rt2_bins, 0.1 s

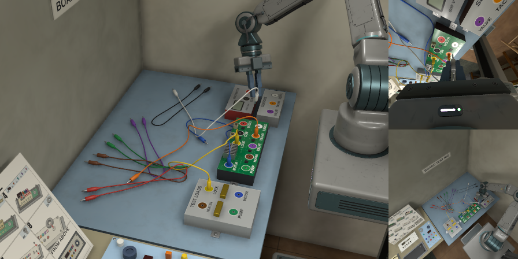R 379 -227 150, -25 42 -87, -86 -51 0, 10. Base. Camera 214 1172 1008, 21 -78 -58, -96 -26 1

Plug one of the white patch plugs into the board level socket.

0 125 131 116 135 132 127 255 128 128 128
